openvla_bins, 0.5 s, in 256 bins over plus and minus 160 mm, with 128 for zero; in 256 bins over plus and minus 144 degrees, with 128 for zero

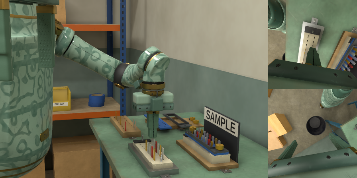R -130 -31 420, -1 98 18, 14 -18 97, 110. L 55 130 1009, -1 98 18, 96 -4 26, 0. Base. Camera 384, 1 -98 -18

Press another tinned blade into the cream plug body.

128 128 128 128 128 128 255 128 132 129 128 128 128 0 128 128 128
